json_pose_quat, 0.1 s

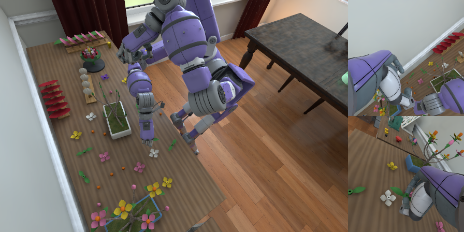R 457 187 102, 2 5 -100, 33 94 6, 2, tips 17 33 106, 18 57 108, 7 43 71, -10 41 63. L 456 72 507, 0 0 -100, -100 0 0, 26, tips 16 -18 107, 16 -75 107, 6 -43 74, -10 -40 66. Base. Camera 594 555 923, -32 -46 -83, -90 43 11
{"right": {"position": [0.457, 0.187, 0.102], "rotation": [0.007, 0.167, 0.986, 0.027], "gripper": 0.002, "thumb": [0.017, 0.033, 0.106], "index": [0.018, 0.057, 0.108], "middle": [0.007, 0.043, 0.071], "ring": [-0.010, 0.041, 0.063]}, "left": {"position": [0.456, 0.072, 0.507], "rotation": [0.000, 0.707, -0.707, 0.000], "gripper": 0.026, "thumb": [0.016, -0.018, 0.107], "index": [0.016, -0.075, 0.107], "middle": [0.006, -0.043, 0.074], "ring": [-0.010, -0.040, 0.066]}, "base": [0.000, 0.000, 0.000]}

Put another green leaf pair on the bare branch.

{"right": {"position": [0.467, 0.141, 0.127], "rotation": [0.007, 0.180, 0.983, 0.027], "gripper": 0.001, "thumb": [0.017, 0.034, 0.106], "index": [0.018, 0.056, 0.107], "middle": [0.007, 0.043, 0.070]}}
